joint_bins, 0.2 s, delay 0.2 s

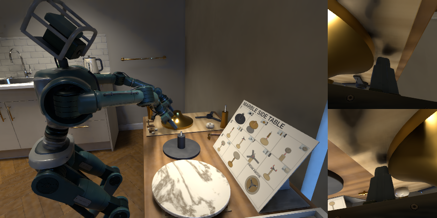R joints 84 -12 -118 56 -119 70 -75, 585 49 36, 55 -23 -80, 39 92 0, 0. L joints 82 37 -108 56 104 -32 -11, 682 283 36, 52 -24 -82, 43 90 1, 0. Torso joints 311. Base. Camera 152 -922 559, 32 88 -35, 93 -36 -4

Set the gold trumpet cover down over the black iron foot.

127 124 128 122 129 127 125 0 131 129 123 135 121 131 140 0 128 128 128 128
